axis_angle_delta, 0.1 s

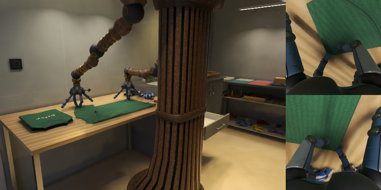R 718 -266 819, 0 0 -100, 87 -50 0, 33, tips 0 -27 178, 143 0 160, 0 26 179, -142 0 161. L 836 236 819, 0 0 -100, -100 -1 0, 34, tips 0 28 178, 146 0 157, 0 -26 178, -146 0 158. Base. Camera -822 1088 1319, 68 -70 -22, -71 -70 0

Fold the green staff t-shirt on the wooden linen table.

right position: 0.0 0.0 -0.3; rotation: -0.69 -0.72 0.07 0.1; gripper: 0.5; thumb: 0.0 1.6 -0.9; index: -0.1 0.0 0.1; middle: 0.0 -2.4 -1.4
left position: -0.1 0.0 -0.5; rotation: -0.16 -0.90 -0.41 0.2; gripper: 0.0; thumb: 0.0 -2.2 -1.2; index: -0.7 0.0 0.6; middle: 0.0 2.9 -1.8; ring: 0.7 0.0 0.6
base: 0.0 0.0 0.0
